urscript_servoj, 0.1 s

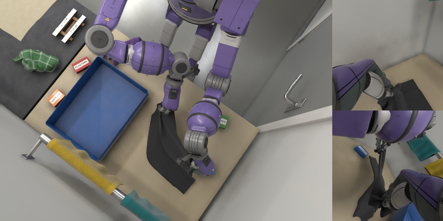R joints 102 2 -108 111 30 -91 87, 413 113 136, 27 -21 -94, 88 44 15, 0, tips 14 39 125, 21 50 125, 5 50 126, -12 47 122. L joints 54 11 2 89 -15 -100 75, 583 329 135, 27 -21 -94, -17 -97 16, 0, tips 15 -38 125, 21 -52 126, 4 -50 126, -12 -46 122. Torso joints 483. Base. Camera 581 199 1302, -13 -7 -99, -47 88 0
servoj([1.7802, 0.0269, -1.8835, 1.9404, 0.5191, -1.5959, 1.5100]) # right
rq_move(255) # right
set_thumb([0.014, 0.039, 0.125]) # right
set_index([0.021, 0.050, 0.125]) # right
set_middle([0.005, 0.050, 0.126]) # right
set_ring([-0.012, 0.047, 0.122]) # right
servoj([0.9362, 0.1887, 0.0395, 1.5456, -0.2604, -1.7531, 1.3054]) # left
rq_move(255) # left
set_thumb([0.015, -0.038, 0.125]) # left
set_index([0.021, -0.052, 0.126]) # left
set_middle([0.004, -0.050, 0.126]) # left
set_ring([-0.012, -0.046, 0.122]) # left
set_torso([0.483])
set_base([0.000, 0.000, 0.0000])

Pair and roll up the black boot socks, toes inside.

servoj([1.7768, 0.0484, -1.8875, 1.9052, 0.5126, -1.5574, 1.4992]) # right
set_thumb([0.019, 0.073, 0.108]) # right
set_index([0.019, 0.031, 0.117]) # right
set_middle([0.005, 0.041, 0.121]) # right
servoj([0.9817, 0.2184, -0.0312, 1.4541, -0.2056, -1.7118, 1.3571]) # left
set_thumb([0.019, -0.073, 0.109]) # left
set_index([0.019, -0.031, 0.117]) # left
set_middle([0.005, -0.041, 0.121]) # left
set_ring([-0.012, -0.047, 0.122]) # left
set_base([0.000, 0.000, 0.0003])
